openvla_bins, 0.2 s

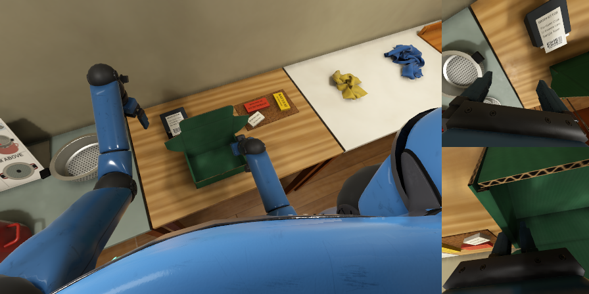R 70 -11 949, -20 -8 98, -93 33 -17, 21. L -330 -94 793, 0 46 89, 98 19 -10, 94. Base. Camera 895, 0 -46 -89

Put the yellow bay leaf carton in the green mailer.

128 126 116 128 128 128 58 128 128 128 128 128 128 255 128 128 128
